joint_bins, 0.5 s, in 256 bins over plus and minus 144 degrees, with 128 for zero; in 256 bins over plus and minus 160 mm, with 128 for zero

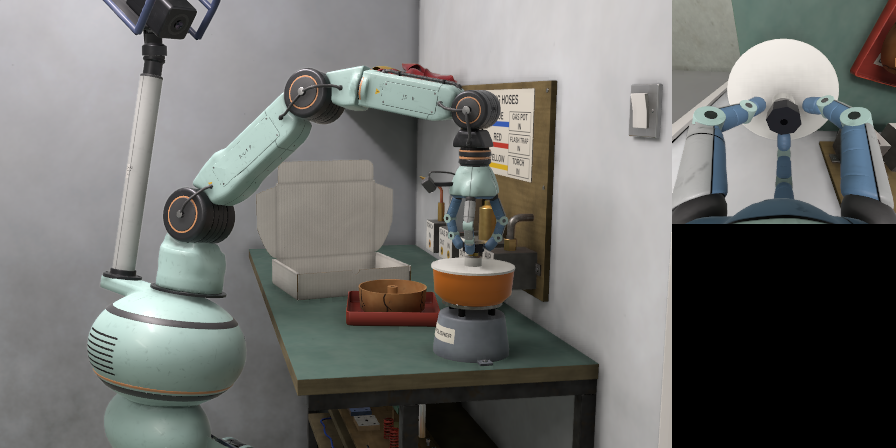R joints 71 36 61 11 80 -103, 209 -565 211, 1 0 -100, 86 50 1, 48, tips 0 -32 146, 28 17 146, -28 16 146. Torso joints 161. Base. Camera -1019 -1563 477, 66 74 -15, 75 -66 0

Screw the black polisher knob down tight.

128 128 128 128 128 79 87 128 128 128 128 128 128 128 128 128 128 128 128 128
